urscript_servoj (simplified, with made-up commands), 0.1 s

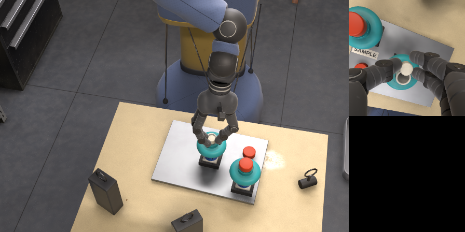R joints 126 4 -115 94 -68 19 -103, 796 122 181, 26 -6 -96, 18 -98 11, 13, tips 0 -20 176, 15 13 177, -15 19 178. Torso joints 459. Base. Camera 1621 224 1404, -58 -15 -80, -19 98 -5
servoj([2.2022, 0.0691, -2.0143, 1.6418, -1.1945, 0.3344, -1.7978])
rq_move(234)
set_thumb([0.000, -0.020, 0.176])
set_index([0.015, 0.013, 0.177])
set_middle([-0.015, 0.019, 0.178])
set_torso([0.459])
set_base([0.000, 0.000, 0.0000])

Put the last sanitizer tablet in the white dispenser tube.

servoj([2.2020, 0.0697, -2.0135, 1.6432, -1.1946, 0.3345, -1.7956])
rq_move(255)
set_thumb([0.000, -0.015, 0.175])
set_middle([-0.015, 0.013, 0.176])
